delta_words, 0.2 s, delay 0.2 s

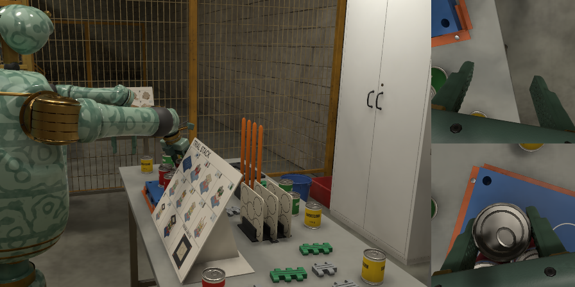R -117 452 1510, 28 92 29, 75 -2 -66, 52. L -347 404 1548, 1 100 1, -99 0 11, 66. Base. Camera 563, 0 23 97, 100 -1 0

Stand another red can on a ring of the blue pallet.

R down 22 tipaway 0 close 12 L right 0 B500500500
